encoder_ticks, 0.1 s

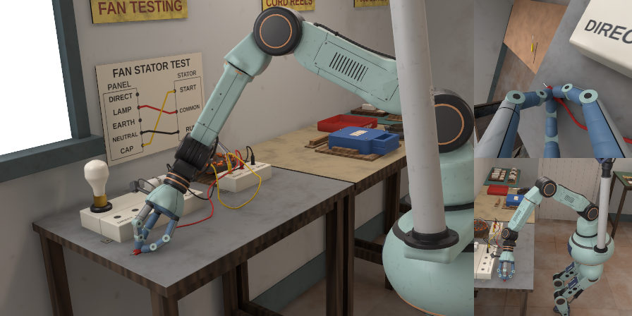R joints -24 47 93 76 35 50, 473 400 13, 4 69 -73, -4 -73 -69, 2, tips 0 -8 142, 10 2 143, -10 2 143. Torso joints 259. Base. Camera -407 1021 517, 65 -71 -28, -74 -67 -5
1770,2579,3109,2916,2451,2619,2,0,-8,142,10,2,143,-10,2,143,259,0,0,2048

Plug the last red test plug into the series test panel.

1770,2581,3107,2916,2451,2619,3,0,3,137,-11,-6,130,11,-6,129,259,0,0,2048
